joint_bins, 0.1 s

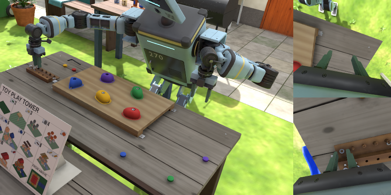R joints 114 76 -84 68 89 -88 -3, 487 -639 834, 0 0 -100, 9 100 0, 26. L joints 118 74 -66 129 102 -107 57, 380 336 955, 0 0 -100, 0 100 0, 62. Torso joints 335. Base. Camera 1549 665 1684, -75 -39 -54, -51 85 9

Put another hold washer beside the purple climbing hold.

127 128 128 128 128 129 128 60 128 128 128 128 128 128 128 143 128 128 128 128
